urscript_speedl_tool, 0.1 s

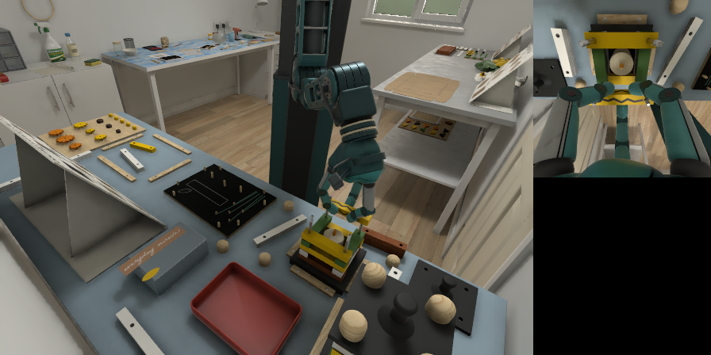R 170 372 416, 0 100 0, -39 0 92, 26, tips 0 -22 151, 17 10 151, -20 11 152. Base. Camera 501, 2 58 81, 100 -3 0

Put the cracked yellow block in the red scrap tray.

speedl(in_tool([0.000, 0.001, -0.144, 0.00, 0.00, 0.00]), a=5)
rq_move(235)
set_thumb([0.000, 0.000, 0.000])
set_index([0.000, 0.000, 0.000])
set_middle([0.000, 0.000, 0.000])
set_base([0.000, 0.000, 0.00])
